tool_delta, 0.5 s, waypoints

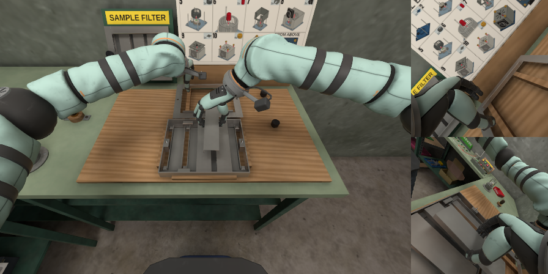R 16 340 309, 1 100 0, -100 1 3, 34, tips 13 15 104, 17 61 105, 3 61 105. L -55 342 501, 4 98 19, -11 19 -98, 46, tips 13 -10 105, 18 -68 106, 3 -68 106. Base. Head 0 40. Camera 423, 0 79 61, 100 0 0

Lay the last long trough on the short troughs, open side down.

R536573507500500496485t501517496i500489497m501493498 L488483512503497485501t500500500i500500500m500500500 B500500500
